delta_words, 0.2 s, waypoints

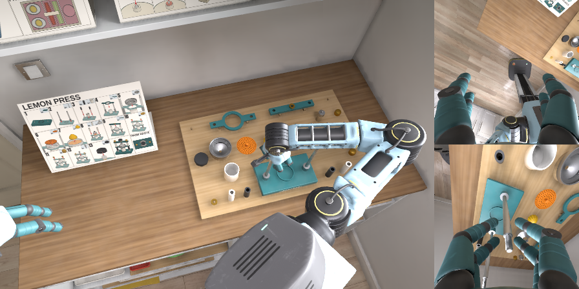R 198 994 463, 15 97 17, -56 -5 83, 26, tips 19 -21 131, 19 21 131, -19 20 131, -19 -20 131. L -346 579 103, 0 100 0, 72 0 69, 112, tips 19 66 131, 19 -66 131, -19 -66 131, -19 66 131. Base. Camera 2047, 0 89 46, 100 0 0

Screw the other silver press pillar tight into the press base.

R left 3 down 2 away 6 tipnear 6 ccw 16 tipleft 4 close 11t500506499i500488496m500488497r500511497 L away 1 B500500500
